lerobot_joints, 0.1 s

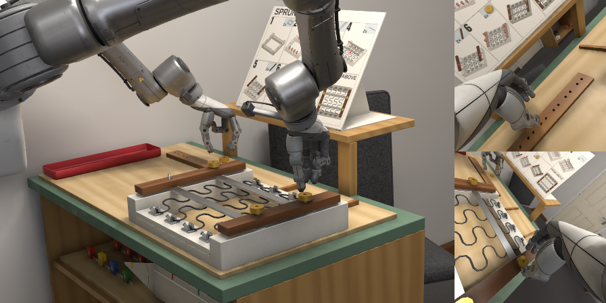R joints 103 56 -126 95 -102 15 -135, 650 -186 136, 0 0 -100, 88 47 0, 36, tips 14 25 134, 25 76 135, 7 77 135, -11 43 71. L joints 88 49 -138 68 26 4 105, 805 328 77, 1 -1 -100, -96 27 -2, 39, tips 14 -23 134, 26 -78 136, 7 -78 135, -11 -43 71. Torso joints 752. Base. Camera -288 -1266 592, 55 79 -26, 81 -58 -5
{"right_j1.pos": 102.6, "right_j2.pos": 56.2, "right_j3.pos": -126.2, "right_j4.pos": 95.0, "right_j5.pos": -102.0, "right_j6.pos": 15.0, "right_j7.pos": -134.6, "right_grip.pos": 34, "right_thumb_x.pos": 14.3, "right_thumb_y.pos": 24.6, "right_thumb_z.pos": 134.0, "right_index_x.pos": 25.2, "right_index_y.pos": 76.2, "right_index_z.pos": 135.1, "right_middle_x.pos": 6.7, "right_middle_y.pos": 76.7, "right_middle_z.pos": 134.9, "right_ring_x.pos": -11.1, "right_ring_y.pos": 43.3, "right_ring_z.pos": 70.9, "left_j1.pos": 88.5, "left_j2.pos": 49.5, "left_j3.pos": -137.8, "left_j4.pos": 68.4, "left_j5.pos": 26.3, "left_j6.pos": 4.3, "left_j7.pos": 104.5, "left_grip.pos": 37, "left_thumb_x.pos": 14.1, "left_thumb_y.pos": -23.3, "left_thumb_z.pos": 134.2, "left_index_x.pos": 26.1, "left_index_y.pos": -78.2, "left_index_z.pos": 135.6, "left_middle_x.pos": 7.1, "left_middle_y.pos": -78.1, "left_middle_z.pos": 135.3, "left_ring_x.pos": -10.6, "left_ring_y.pos": -43.3, "left_ring_z.pos": 71.3, "t1.pos": 751.6, "forward.pos": 0.0, "left.pos": 0.0, "turn_left.pos": 0.0}

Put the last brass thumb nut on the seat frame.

{"right_j1.pos": 102.6, "right_j2.pos": 56.2, "right_j3.pos": -126.1, "right_j4.pos": 95.0, "right_j5.pos": -102.0, "right_j6.pos": 15.1, "right_j7.pos": -134.5, "right_grip.pos": 34, "right_thumb_x.pos": 14.4, "right_thumb_y.pos": 24.5, "right_thumb_z.pos": 134.0, "right_index_x.pos": 25.4, "right_index_y.pos": 76.0, "right_index_z.pos": 135.1, "right_middle_x.pos": 6.7, "right_middle_y.pos": 76.3, "right_middle_z.pos": 134.8, "right_ring_x.pos": -11.1, "right_ring_y.pos": 43.5, "right_ring_z.pos": 70.6, "left_j1.pos": 88.0, "left_j2.pos": 46.4, "left_j3.pos": -141.4, "left_j4.pos": 64.1, "left_j5.pos": 31.8, "left_j6.pos": 1.0, "left_j7.pos": 109.5, "left_grip.pos": 37, "left_thumb_x.pos": 14.4, "left_thumb_y.pos": -23.1, "left_thumb_z.pos": 134.3, "left_index_x.pos": 26.1, "left_index_y.pos": -78.2, "left_index_z.pos": 135.6, "left_middle_x.pos": 7.1, "left_middle_y.pos": -78.6, "left_middle_z.pos": 135.3, "left_ring_x.pos": -10.7, "left_ring_y.pos": -43.5, "left_ring_z.pos": 71.2, "t1.pos": 751.6, "forward.pos": -0.1, "left.pos": -0.1, "turn_left.pos": 0.0}
